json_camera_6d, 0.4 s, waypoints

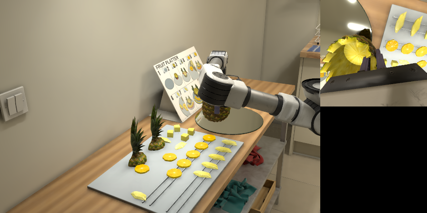R 242 14 1478, 3 92 38, -12 39 -91, 15. Base. Camera 718, -4 -92 -39
{"arm": {"position": [0.242, 0.014, 1.478], "rotation": [0.992, 0.019, -0.125, -0.122, 0.385, -0.915], "gripper": 0.015}, "base": [0.000, 0.000, 0.000]}

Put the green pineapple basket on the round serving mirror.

{"arm": {"position": [0.282, -0.009, 1.555], "rotation": [0.982, 0.048, -0.182, -0.186, 0.393, -0.900], "gripper": 0.011}, "base": [0.000, 0.000, 0.000]}
